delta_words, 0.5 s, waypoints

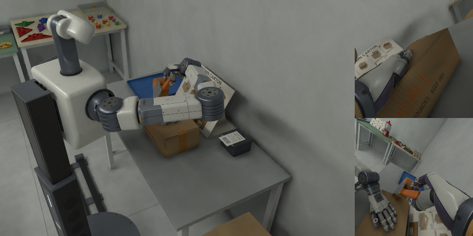R -37 804 1390, -23 94 25, -37 -32 87, 19, tips 15 31 123, 25 64 126, 6 65 126, -10 43 56, -22 42 51. L -80 1087 1370, 44 89 -9, -89 45 9, 28, tips 49 -105 75, 27 -143 97, 4 -154 102, -18 -145 97, -40 -123 85. Base. Camera 1154, 0 59 80, 100 0 0

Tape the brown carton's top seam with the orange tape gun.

R right 13 down 13 near 24 tipaway 0 close 15t503534486i495476490m499474487r500499499l501500500 L left 16 up 26 near 1 tipnear 1 tipleft 3 close 1t506501499i500500500m500503504r502512512l500500501 B500500500
